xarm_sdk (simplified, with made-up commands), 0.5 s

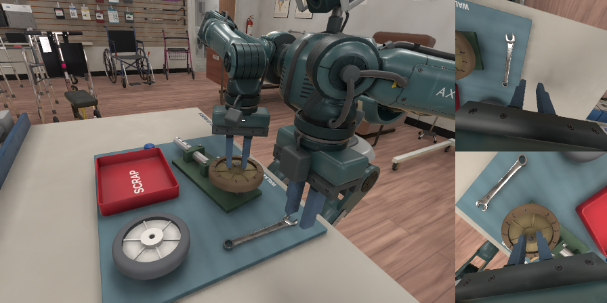R 410 154 107, 0 0 -100, 89 -45 0, 22. L 418 358 135, 0 0 -100, 0 100 0, 22. Base. Camera 649 541 382, -42 -76 -48, -89 46 5
right.set_servo_cartesian([409.6, 153.7, 107.1, 179.7, 0.1, 63.3])
right.set_gripper_position(169)
left.set_servo_cartesian([418.3, 358.1, 135.0, -179.8, 0.1, 180.0])
left.set_gripper_position(172)
base.move(0.0, 0.0, 0.0)

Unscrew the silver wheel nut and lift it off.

right.set_servo_cartesian([409.8, 153.9, 107.7, 179.8, 0.1, 1.1])
left.set_servo_cartesian([418.3, 358.1, 134.8, -179.8, 0.0, 180.0])
base.move(0.1, -0.1, 0.0)
